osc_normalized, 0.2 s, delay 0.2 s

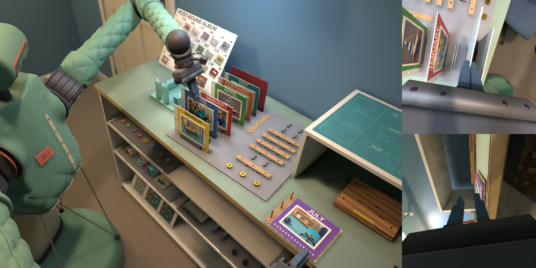R 1023 -178 857, 58 82 0, 13 -10 -99, 22. L 605 290 1026, 36 -21 -91, -51 -86 0, 1. Base. Camera 822 -704 1758, -14 73 -67, 98 20 1

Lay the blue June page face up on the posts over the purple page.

[0.000, 0.000, 0.000, 0.000, 0.000, 0.000, 0.60, 0.059, -0.026, 0.241, -0.040, 0.014, 0.000, 1.00, 0.000, 0.000, 0.000]
